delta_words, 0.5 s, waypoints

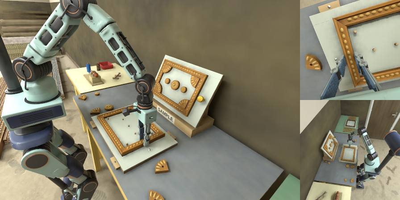R -9 527 557, -1 100 0, -57 0 82, 28. Base. Camera 558, 2 49 87, 100 -4 0

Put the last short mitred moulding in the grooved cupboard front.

R left 1 down 5 tipaway 0 close 10 B500500500
